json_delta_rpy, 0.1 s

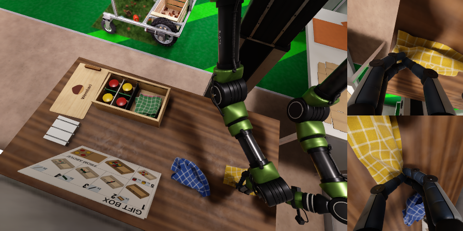R 489 143 71, 22 1 -98, 98 -2 22, 0, tips 0 -4 145, 12 3 147, -12 3 146. L 456 306 69, -21 1 -98, 27 -96 -7, 0, tips 0 2 145, 12 -7 146, -12 -3 146. Base. Camera 618 -184 813, -41 -8 -91, -35 94 7

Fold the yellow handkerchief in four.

{"right": {"position": {"x": -0.9, "y": 0.4, "z": 1.0}}, "left": {"position": {"x": -1.1, "y": 0.6, "z": 1.3}, "rotation": {"roll": -0.3, "pitch": -0.4, "yaw": 0.5}}}
